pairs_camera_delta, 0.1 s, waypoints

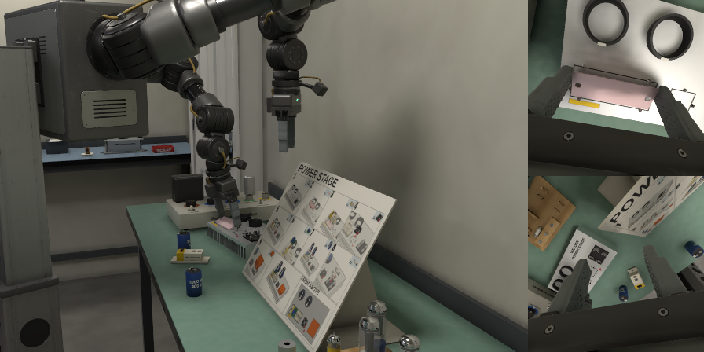R 54 -73 1328, 1 98 20, -26 19 -95, 60. L -100 120 1605, 19 94 29, 49 17 -86, 93. Base. Camera 490, -1 -98 -19

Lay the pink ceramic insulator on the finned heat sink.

R: position x=+0 y=+0 z=+0 rotation rx=+0.0 ry=-0.3 rz=-0.1 | L: position x=+1 y=+1 z=+1 grip=-10 | base forward=+0 left=+0 turn_left=+0.1
